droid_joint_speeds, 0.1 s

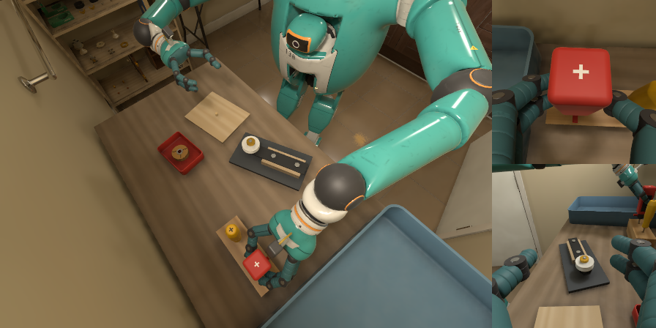R joints 32 70 -14 106 144 -59 20, 428 -177 236, 8 98 -18, 100 -9 0, 79, tips 0 -49 145, 12 47 147, -12 48 147. L joints 91 50 -70 60 -101 47 -75, 761 213 179, 67 -21 -71, -31 -95 -2, 36, tips 0 30 145, 12 -23 146, -12 -22 147. Torso joints 472. Base. Camera 772 230 675, -34 -30 -89, -55 83 -7

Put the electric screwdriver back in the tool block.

[-0.02, 0.01, 0.02, 0.02, 0.01, 0.01, 0.00, 0.37, 0.000, 0.000, 0.000, 0.000, 0.000, 0.000, 0.000, 0.000, 0.000, 0.00, 0.03, 0.00, 0.05, -0.02, 0.00, 0.04, 0.83, 0.000, 0.000, 0.000, 0.000, 0.000, 0.000, 0.000, 0.000, 0.000, 0.000, 0.000, 0.000, 0.00]
